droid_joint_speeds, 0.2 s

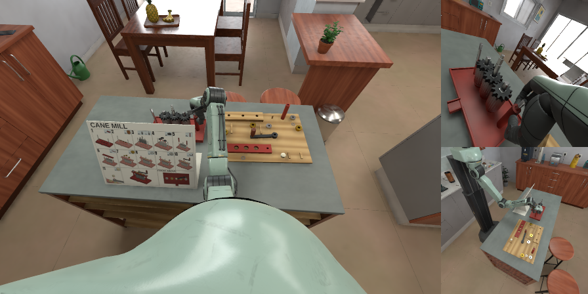R joints -14 31 86 19 -83 -18, 701 251 102, -5 10 -99, 79 61 3, 9, tips 23 36 129, 24 74 131, 8 54 76, -14 51 68. Torso joints 678. Base. Head 11 56. Camera 100 13 786, 55 11 -83, 19 -98 0

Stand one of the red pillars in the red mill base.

[0.00, 0.00, 0.00, 0.00, 0.00, 0.00, 0.85, -0.001, -0.031, 0.003, -0.003, 0.033, -0.004, 0.000, -0.003, 0.018, 0.000, -0.001, 0.013, 0.000, 0.000, 0.000, 0.00, 0.00, 0.00]
